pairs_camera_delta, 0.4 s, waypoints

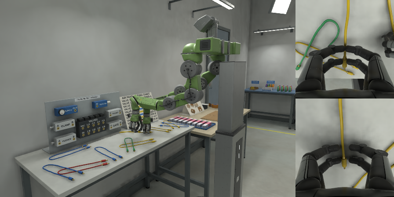R -5 302 1761, 2 99 17, 14 -17 98, 19, tips 18 -18 131, 18 17 131, -18 17 131, -18 -17 130. L -90 265 1599, 2 99 17, 65 -14 75, 0, tips 18 7 132, 18 -7 132, -18 -12 131, -18 12 131. Base. Camera 578, -2 -99 -16

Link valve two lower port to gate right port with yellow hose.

R: position x=+1 y=+4 z=+0 grip=-1 index index_x=+0 index_y=+0 index_z=+0 middle middle_x=+0 middle_y=+0 middle_z=+0 ring ring_x=+0 ring_y=+0 ring_z=+0 | L: position x=+0 y=+0 z=+0 rotation rx=+0.0 ry=-0.4 rz=+0.0 thumb thumb_x=+0 thumb_y=-23 thumb_z=-20 index index_x=+0 index_y=+32 index_z=-30 middle middle_x=+0 middle_y=+31 middle_z=-25 ring ring_x=+0 ring_y=-31 ring_z=-25 | base forward=+0 left=+0 turn_left=+0.0
